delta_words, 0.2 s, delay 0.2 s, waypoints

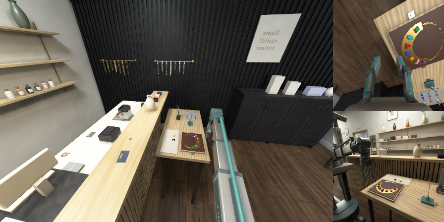R 360 636 699, 0 100 0, -85 0 53, 40. Camera 795, 0 49 87, 100 0 0

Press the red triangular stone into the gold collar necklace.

R right 4 near 2 tipright 1
